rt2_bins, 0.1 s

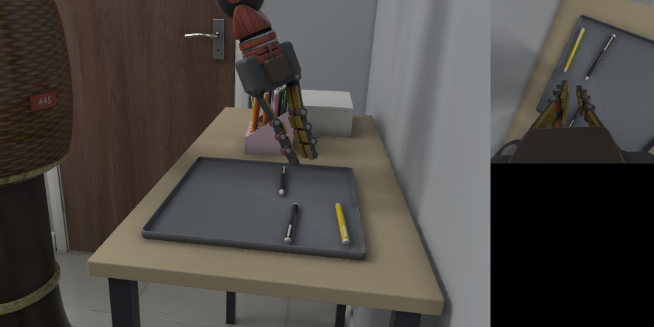R 684 86 96, 40 5 -92, -65 -68 -32, 17. Base. Camera 893 -656 347, -36 87 -34, 92 39 2

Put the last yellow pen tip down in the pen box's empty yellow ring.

0 140 117 125 129 141 115 220 128 128 128
